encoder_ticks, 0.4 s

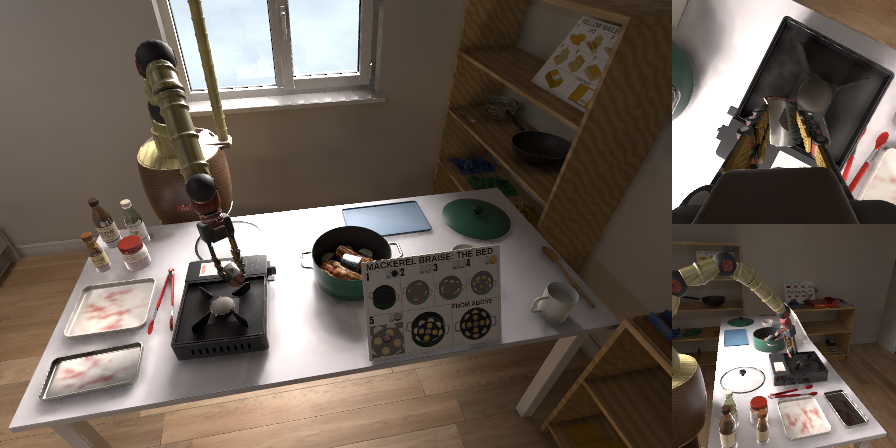R joints -17 29 32 74 6 27 -15, 731 228 168, 28 13 -95, 45 -89 0, 41. Torso joints 241. Base. Camera 1598 398 1022, -76 14 -63, 19 98 -1
1856,2380,2411,2890,2118,2353,1879,41,241,0,0,2048

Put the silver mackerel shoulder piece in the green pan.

1767,2382,2408,2889,2096,2353,1939,40,241,0,0,2048
